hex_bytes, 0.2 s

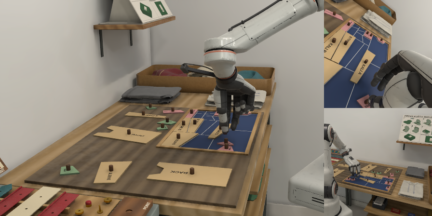R 195 436 1311, 0 100 2, 46 -2 89, 20, tips 22 45 176, 34 87 178, 9 87 178, -14 57 93, -30 55 84. Base. Camera 503, -1 27 96, 100 3 0

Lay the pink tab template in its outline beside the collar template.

7DE75982B7F87FA772D96800800800800800800800800800800800800800800800800800800
